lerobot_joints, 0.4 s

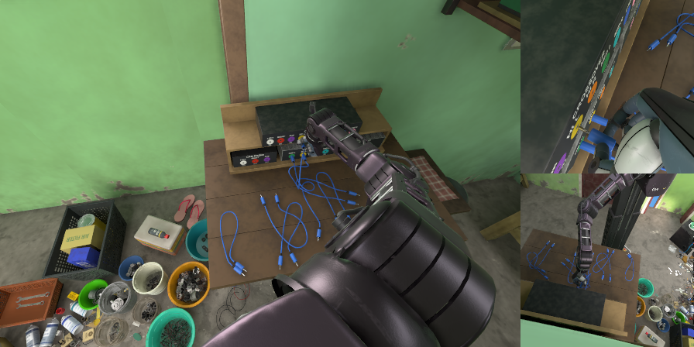R joints 7 53 -2 71 42 -68 127, 439 -532 128, 63 21 -75, -46 -68 -57, 2, tips 16 28 90, 16 48 92, 5 38 52, -8 36 47, -18 35 43. Torso joints 892. Base. Head -41 54. Camera 106 -52 744, 45 -38 -81, -65 -76 0
{"j1.pos": 6.7, "j2.pos": 53.0, "j3.pos": -2.0, "j4.pos": 71.2, "j5.pos": 42.0, "j6.pos": -67.8, "j7.pos": 126.9, "grip.pos": 3, "thumb_x.pos": 16.3, "thumb_y.pos": 27.8, "thumb_z.pos": 90.1, "index_x.pos": 16.0, "index_y.pos": 47.5, "index_z.pos": 91.8, "middle_x.pos": 5.3, "middle_y.pos": 38.0, "middle_z.pos": 52.4, "ring_x.pos": -8.3, "ring_y.pos": 35.9, "ring_z.pos": 47.0, "little_x.pos": -18.3, "little_y.pos": 35.0, "little_z.pos": 42.7, "t1.pos": 892.2, "forward.pos": 0.0, "left.pos": 0.0, "turn_left.pos": 0.0, "pan.pos": -40.7, "tilt.pos": 53.9}

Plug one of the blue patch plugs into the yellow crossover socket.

{"j1.pos": 7.2, "j2.pos": 53.2, "j3.pos": -2.0, "j4.pos": 71.0, "j5.pos": 42.1, "j6.pos": -68.2, "j7.pos": 126.7, "grip.pos": 0, "thumb_x.pos": 17.1, "thumb_y.pos": 33.8, "thumb_z.pos": 87.4, "index_x.pos": 16.9, "index_y.pos": 41.2, "index_z.pos": 88.4, "middle_x.pos": 5.4, "middle_y.pos": 38.0, "middle_z.pos": 52.4, "ring_x.pos": -8.4, "ring_y.pos": 35.8, "ring_z.pos": 46.7, "little_x.pos": -17.7, "little_y.pos": 34.5, "little_z.pos": 43.1, "t1.pos": 892.2, "forward.pos": 0.0, "left.pos": 0.0, "turn_left.pos": 0.0, "pan.pos": -40.7, "tilt.pos": 53.8}
